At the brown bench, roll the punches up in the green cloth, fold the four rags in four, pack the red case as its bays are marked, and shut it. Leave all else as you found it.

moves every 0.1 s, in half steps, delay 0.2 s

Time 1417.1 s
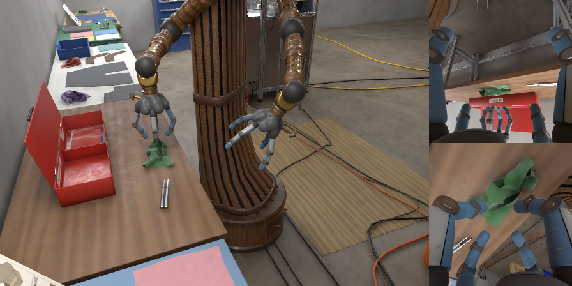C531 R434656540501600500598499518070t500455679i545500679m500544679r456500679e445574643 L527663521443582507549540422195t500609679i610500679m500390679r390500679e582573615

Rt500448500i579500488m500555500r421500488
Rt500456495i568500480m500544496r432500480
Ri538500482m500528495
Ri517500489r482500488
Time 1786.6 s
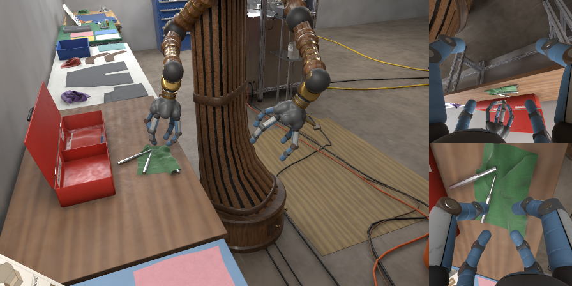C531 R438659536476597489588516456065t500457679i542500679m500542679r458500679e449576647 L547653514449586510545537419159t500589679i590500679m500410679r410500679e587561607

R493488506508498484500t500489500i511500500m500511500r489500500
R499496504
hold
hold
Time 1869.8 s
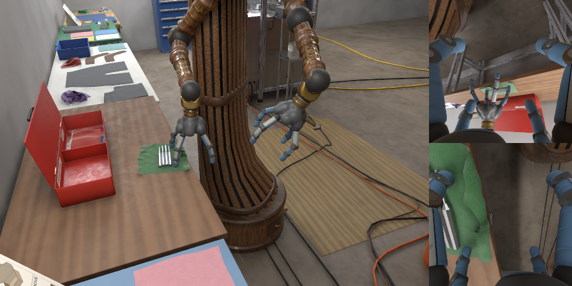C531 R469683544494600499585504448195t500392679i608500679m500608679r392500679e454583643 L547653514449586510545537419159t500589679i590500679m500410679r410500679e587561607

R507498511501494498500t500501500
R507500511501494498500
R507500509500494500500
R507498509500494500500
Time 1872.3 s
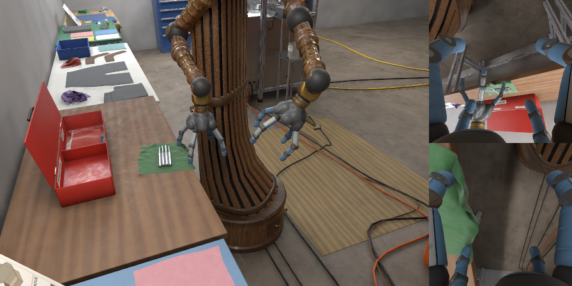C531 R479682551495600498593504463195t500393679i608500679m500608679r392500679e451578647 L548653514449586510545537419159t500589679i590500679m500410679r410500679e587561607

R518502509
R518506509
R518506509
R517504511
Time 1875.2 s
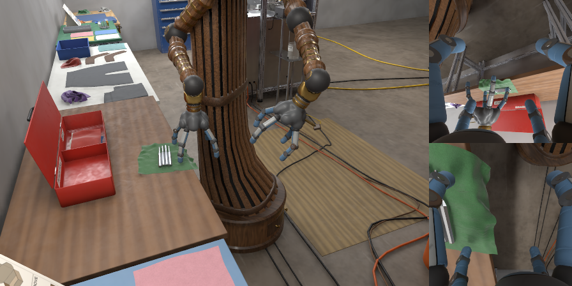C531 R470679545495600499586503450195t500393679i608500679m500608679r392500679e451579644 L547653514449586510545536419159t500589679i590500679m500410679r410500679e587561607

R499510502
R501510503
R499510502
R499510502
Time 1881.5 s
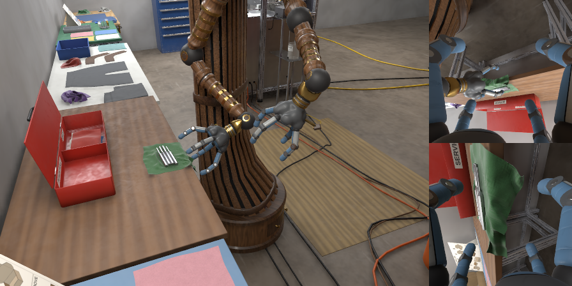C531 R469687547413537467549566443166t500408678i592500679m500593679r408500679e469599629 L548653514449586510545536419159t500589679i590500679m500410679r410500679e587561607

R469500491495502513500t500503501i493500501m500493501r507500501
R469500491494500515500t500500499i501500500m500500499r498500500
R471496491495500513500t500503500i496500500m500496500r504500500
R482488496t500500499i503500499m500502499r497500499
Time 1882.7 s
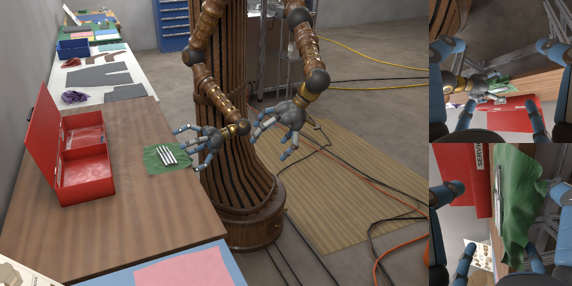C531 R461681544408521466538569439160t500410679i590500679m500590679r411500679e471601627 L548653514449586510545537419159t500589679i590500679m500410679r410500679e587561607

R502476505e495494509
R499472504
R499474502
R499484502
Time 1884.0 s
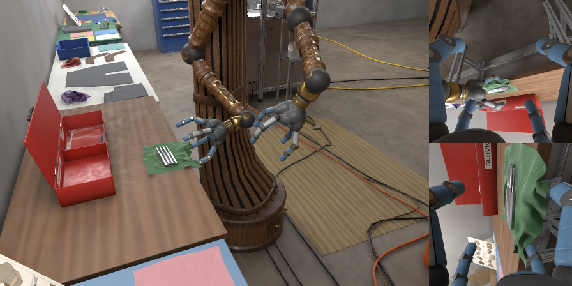C531 R465672546408521467538569439160t500410679i590500679m500590679r411500679e470599631 L547653514449586510545537419159t500589679i590500679m500410679r410500679e587561607

R503484503
R503484503
R503488503
hold
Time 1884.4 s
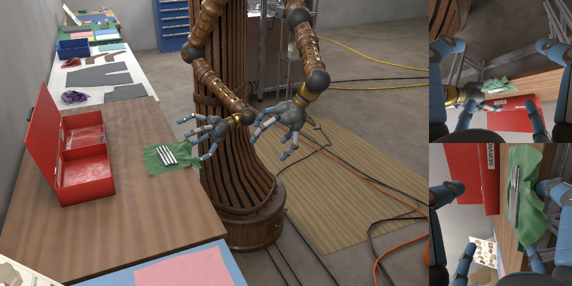C531 R466669546408521467538569439160t500410679i590500679m500590679r411500679e469598632 L548653514449586510545537419159t500589679i590500679m500410679r410500679e587561607

hold
hold
hold
R509510505t500502500i499500500m500499500r501500500
R520520510501500498500t500506501i494500501m500493501r506500501
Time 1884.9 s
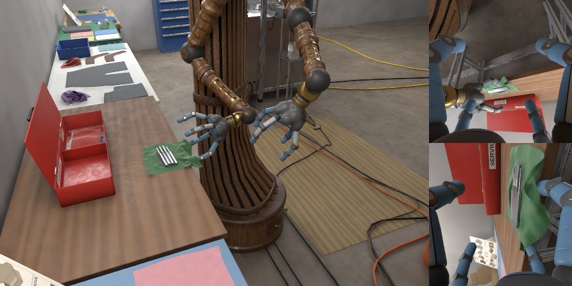C531 R466668546408521467538569439160t500410679i590500679m500590679r411500679e469598633 L548653514449586510545537419159t500589679i590500679m500410679r410500679e587561607

R526524512t500504500i497500500m500497500r503500500
R524522511499500497500t500501500i498500500m500497500r502500500
R514524507500500496500t500504500i492500500m500493500r508500500
R505526504501500496500t500502500i496500500m500495500r504500500e500506483
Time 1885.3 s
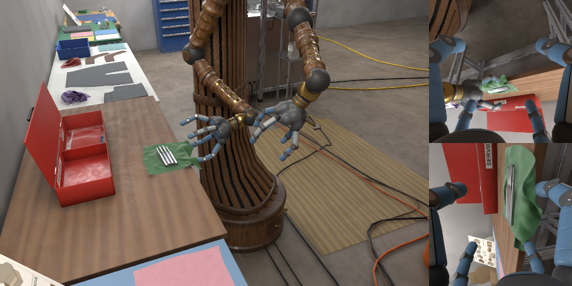C531 R470671547408521466538569439151t500414679i586500679m500586679r414500679e472599631 L547653514449586510545537419159t500589679i590500679m500410679r410500679e587561607

R499528504t500503500i495500500m500496500r505500500e499506480
R497528503501500496500t500502500i496500500m500496500r504500500
R497526503t500503500
R499526502501500496500t500503500i495500500m500495500r505500500
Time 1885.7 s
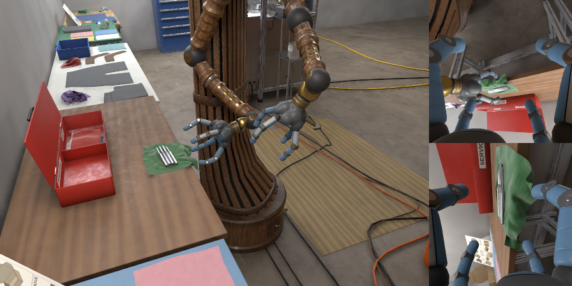C531 R472677548409523466540569439144t500417679i581500679m500581679r419500679e473601629 L548653514449586510545536419159t500589679i590500679m500410679r410500679e587561607

R501526503t500504500e520508503
R499526502t500504500i495500500m500495500r505500500e522508504
R494522498501500498500t500504500i496500500
R490514492t500504500i495500500m500495500r505500500
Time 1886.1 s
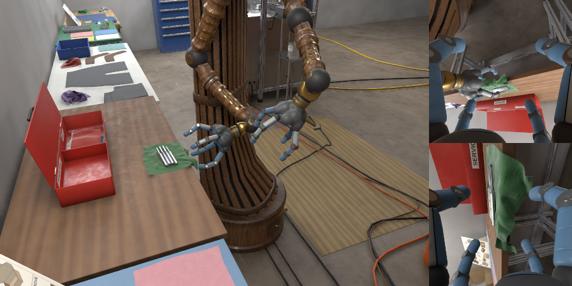C531 R472684548409525467541568440136t500421679i576500679m500576679r424500679e476603628 L548653514449586510545537419159t500589679i590500679m500410679r410500679e587561607

R492512488501500496500t500505500
R492512488t500505500i495500500m500495500r505500500
R489512489t500505500
R489512489t500505500i495500500m500495500r505500500
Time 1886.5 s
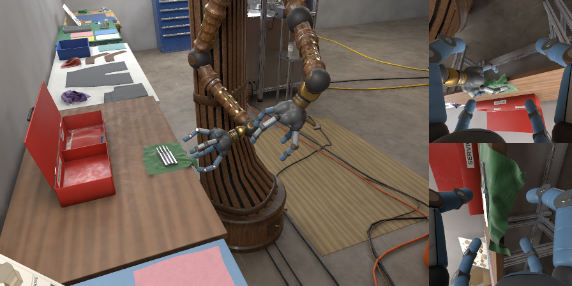C531 R470688546409526467542568440125t500426679i571500679m500571679r429500679e478604627 L547653514449586510545537419159t500589679i590500679m500410679r410500679e587561607

R489512489t500505500
R489510489t500501500m500498500
R483504489t500505499i491500499m500492499r508500499
R478500492t500502500i497500500m500497500r503500500
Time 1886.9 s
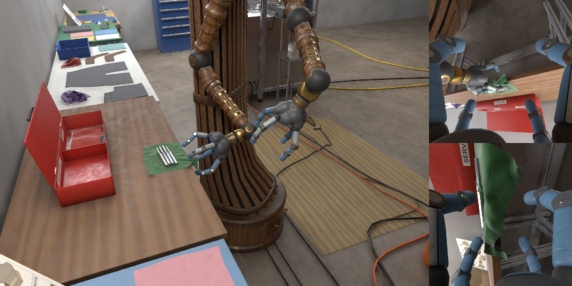C531 R468691543409526467542568440114t500433679i566500679m500566679r434500679e479605626 L548653514449586510545537419159t500589679i590500679m500410679r410500679e587561607

R472498494i501500500m500501500r499500500
R473496492
R473496492
R472498494
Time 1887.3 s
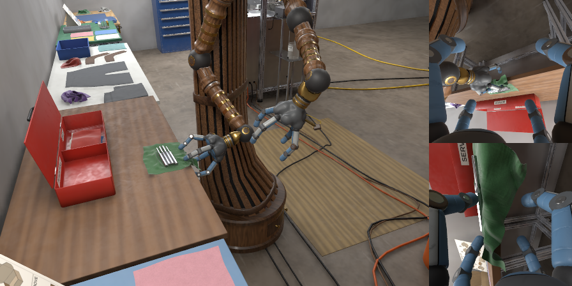C531 R463692541409527467542568440107t500435679i562500679m500562679r438500679e478604625 L548653514449586510545537419159t500589679i590500679m500410679r410500679e587561607

R482504497
R494508500
R499510502
R499512502501500498500
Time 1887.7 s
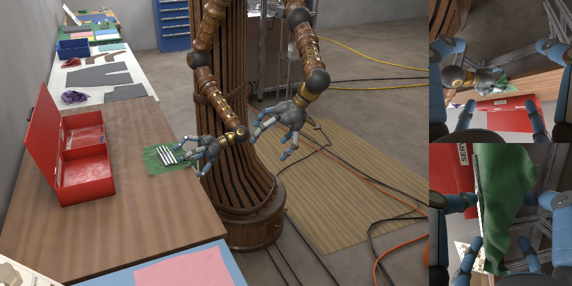C531 R458692539409527467542568440110t500435679i565500679m500565679r435500679e476604625 L547653514449586510545537419159t500589679i590500679m500410679r410500679e587561607

R499512502
R499512502
hold
hold
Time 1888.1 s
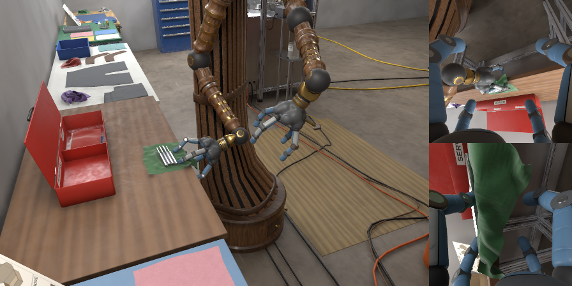C531 R458694539410527467542568440110t500435679i565500679m500565679r435500679e477604624 L548653514449586510545537419159t500589679i590500679m500410679r410500679e587561607

Rt500503500i496500500m500496500r504502500
Rt500507499i491500499m500491499r509502499
Rt500509498i488500498m500488498r513502498
R502504505499500497500t500509499m500492499r512502499
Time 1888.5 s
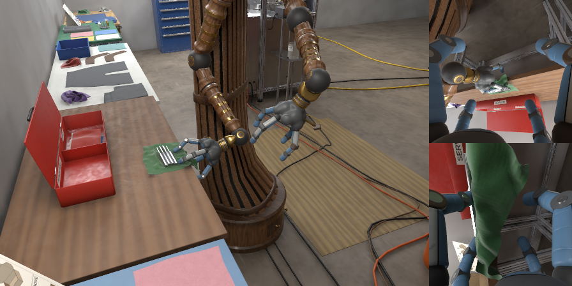C531 R458695539409527467542569441111t500433679i563500679m500563679r433498679e478605624 L548653514449586510545537419159t500589679i590500679m500410679r410500679e587561607

R511504506i497500500m500497500r509503499
R514504507t500507500i501500501m500501501r507503500
R514506507t500506500i503500501m500503501r505504500
R517506506i503500501m500503501r504504500
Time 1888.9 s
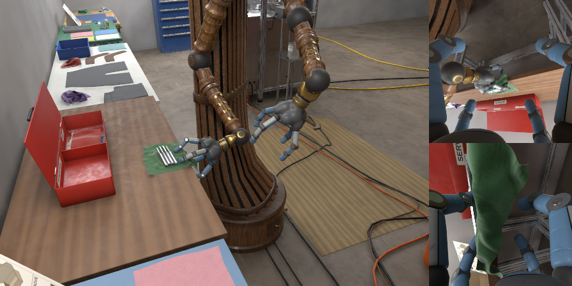C531 R459695539409527467542569440100t500434679i554500677m500554678r437496678e478605624 L547653515449586510545537419159t500589679i590500679m500410679r410500679e587561607

R519504507t500505499i503500500m500503500
R519504507i503500500m500503500r504504499
R516504508
R516504508
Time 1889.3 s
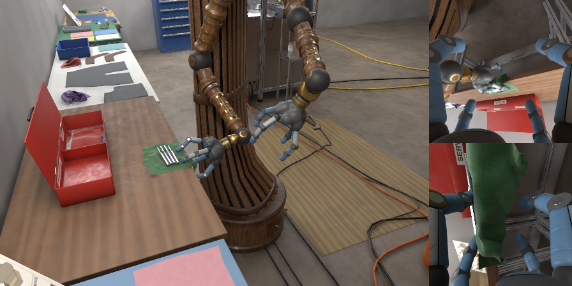C531 R462695540410527467542569441105t500433679i557500678m500557678r435496679e478605624 L547653514449586510545537419159t500589679i590500679m500410679r410500679e587561607

R516504508i501500501r504504500
R517504506t500505500
R517504506i501500500m500501500
Rr504504500
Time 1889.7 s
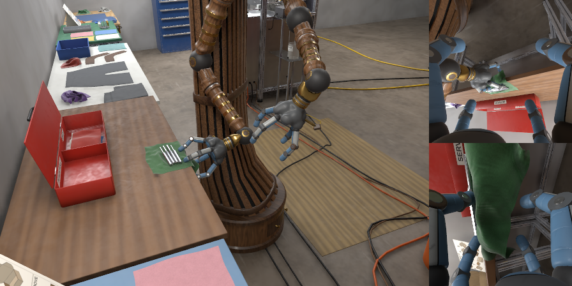C531 R464695542410527467542569441107t500432679i559500679m500559678r435496679e479605624 L547653514449586510545537419159t500589679i590500679m500410679r410500679e587561607

hold
R503502503
hold
hold
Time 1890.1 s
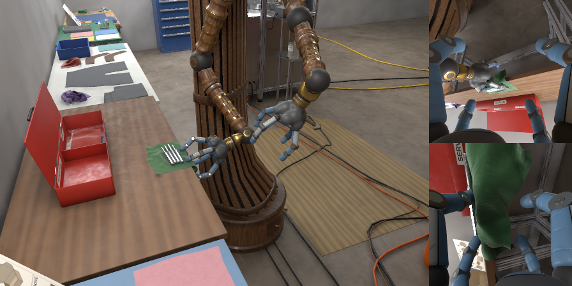C531 R466695542410527467542568441108t500431680i559500679m500560678r434496679e480606624 L548653514449586510545537419159t500589679i590500679m500410679r410500679e587561607

hold
hold
hold
hold
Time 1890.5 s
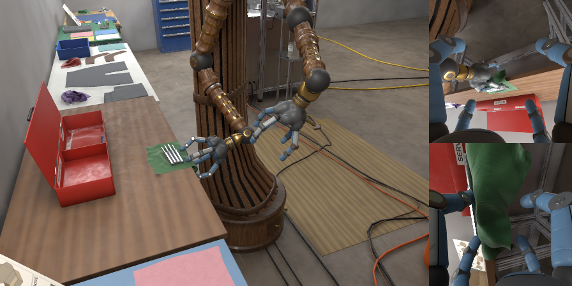C531 R466695542410527467542568441108t500432680i559500679m500560678r434496679e480606624 L548653514449586510545537419159t500589679i590500679m500410679r410500679e587561607

hold
hold
hold
hold
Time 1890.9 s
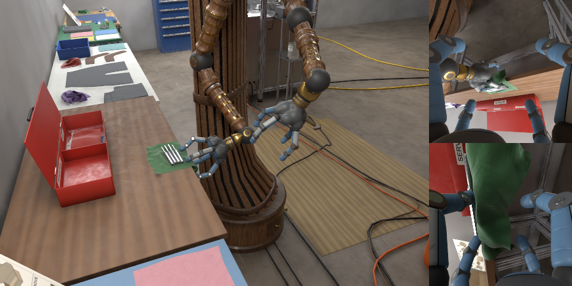C531 R466695542410527467542568441108t500432680i559500678m500560678r434496679e480606624 L548653514449586510545537419159t500589679i590500679m500410679r410500679e587561607

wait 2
R501502503
R500502504498500499500t500505499i502500500m500502500r503504499
R500500504t500501500i506500501m500506501r499504500
R499500504t500501499i507500500m500507500
R498500506500500500500t500495499i512500500m500511500r493503499
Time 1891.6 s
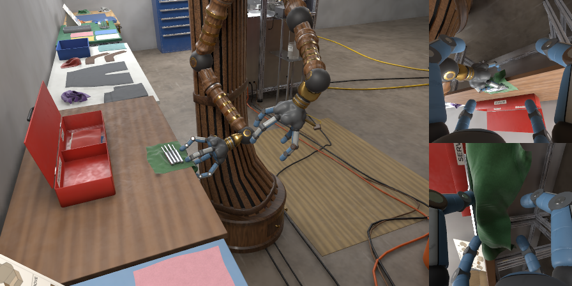C531 R466695542410527467542568440109t500432679i560500679m500560678r434497679e480606624 L548653514449586510545537419159t500589679i590500679m500410679r410500679e587561607

R498498506t500499500i505500500m500504500r497503500
R496496505497500501500t500494500i507500500m500507500r492502499
Rt500498500i503500500m500503500r497500500
R497496503t500493500i508500500m500508500r493499500
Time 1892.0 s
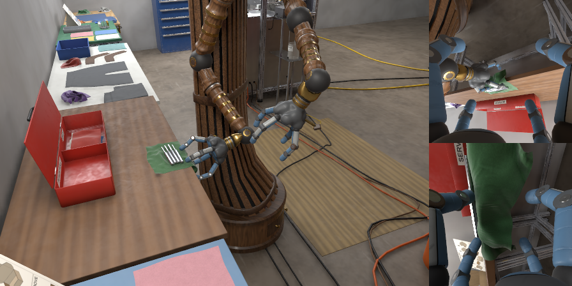C531 R466695542410527467542569441120t500429679i570500679m500569679r429500679e480605624 L548653514449586510545537419159t500589679i590500679m500410679r410500679e587561607

R497496503t500498500i503500500m500503500r498499500
R496498505499500502500t500493500i507500500m500508500r494500500
R496498505t500498500i502500500m500503500r498500500
R497496503t500493500i507500500m500508500r493500500
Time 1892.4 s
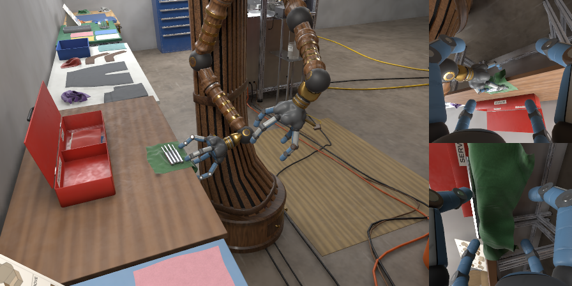C531 R465694543409526466542568440132t500424679i576500679m500575679r424500679e479605624 L548653514449586510545537419159t500589679i590500679m500410679r410500679e587561607

R497496503t500498500i503500500m500502500r497500500
R497496503t500493500i507500500m500507500r493500500
R497498503499500502500t500499500i502500500m500502500r498500500
R496498505t500494500i507500500m500507500r493500500
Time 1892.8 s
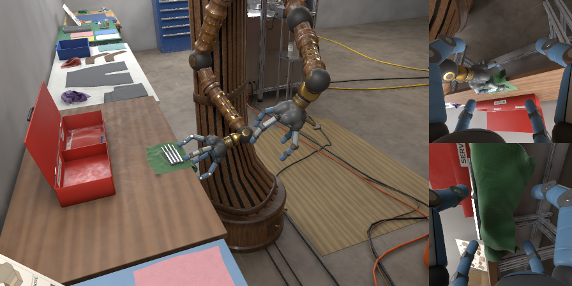C531 R464694543409525466541568440144t500418679i581500679m500581679r418500679e479605625 L548653514449586510545537419159t500589679i590500679m500410679r410500679e587561607

Rt500499500i501500500m500501500r499500500
R497496503t500494500i506500500m500506500r494500500
R497496503t500499500i501500500m500501500r499500500
R496496505499500502500t500494500i507500500m500507500r493500500
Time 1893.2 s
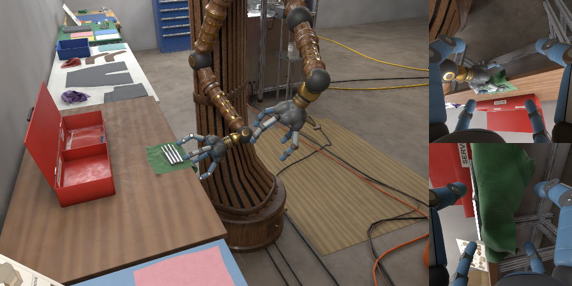C531 R464693543409524466541569440153t500414679i586500679m500586679r414500679e479605625 L548653514449586510545537419159t500589679i590500679m500410679r410500679e587561607

R496496505t500499500i502500500m500502500r498500500
R497496503t500494500i507500500m500506500r494500500
R497496503t500498500i502500500m500502500r499500500
R496496505499500502500t500493500i507500500m500507500r493500500
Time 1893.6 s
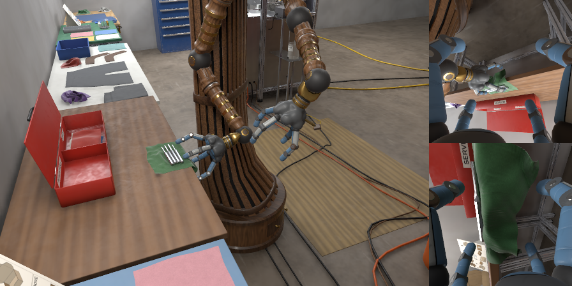C531 R463693544409523466540569440162t500409679i591500679m500591679r409500679e478605625 L547653514449586510545537419159t500589679i590500679m500410679r410500679e587561607

R494496504t500491500i509500500m500509500r491500500
R487496500
R479496494497500501500i504500499
R475494493
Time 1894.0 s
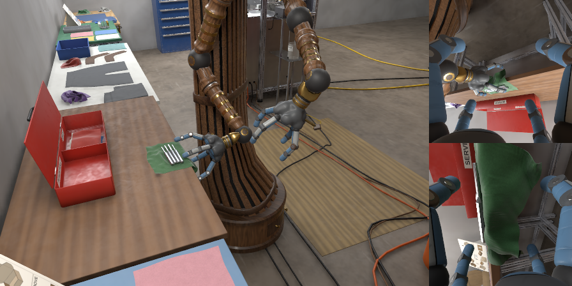C531 R462692544409523466540569440181t500400679i600500679m500600679r400500679e478604625 L548653514449586510545537419159t500589679i590500679m500410679r410500679e587561607

R477492493499500502500
R485484499
R495474502
R499468502
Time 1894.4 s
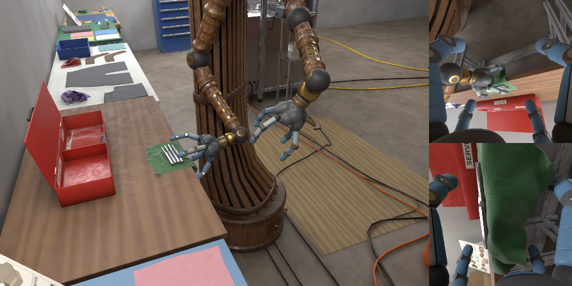C531 R457691542408521466539569439185t500397679i602500679m500602679r398500679e476604625 L547653514449586510545537419159t500589679i590500679m500410679r410500679e587561607

R499468502
R499468502499500502500
R501470503
R509474505
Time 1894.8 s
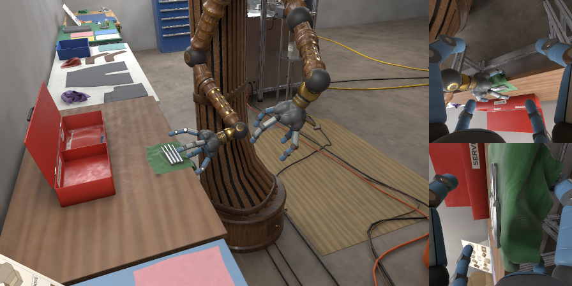C531 R457685542408522466539569439185t500397679i602500679m500602679r398500679e473601628 L548653514449586510545537419159t500589679i590500679m500410679r410500679e587561607

R515480510
R516488508
R514492507
R514494507
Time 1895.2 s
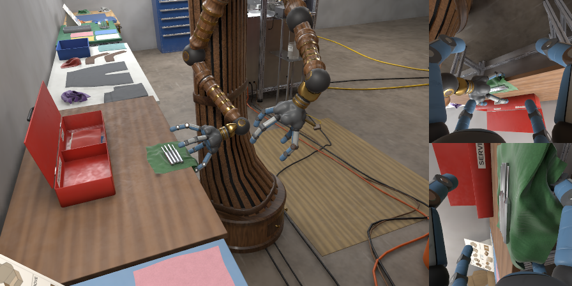C531 R459679543408521466538569439185t500397679i602500679m500602679r398500679e471600630 L547653514449586510545537419159t500589679i590500679m500410679r410500679e587561607

R512492507
R507484505
R500476504
R499472504
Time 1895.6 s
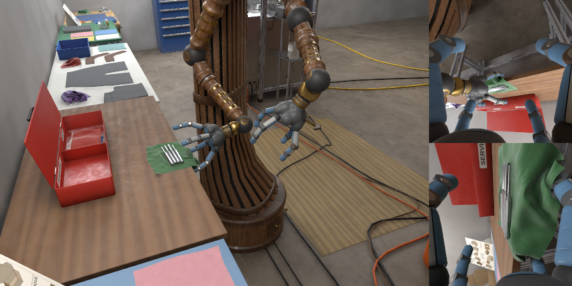C531 R462678544408521466538569439185t500397679i602500679m500602679r398500679e472600630 L548653514449586510545537419159t500589679i590500679m500410679r410500679e587561607

R499474502
R499484502
hold
R499498502
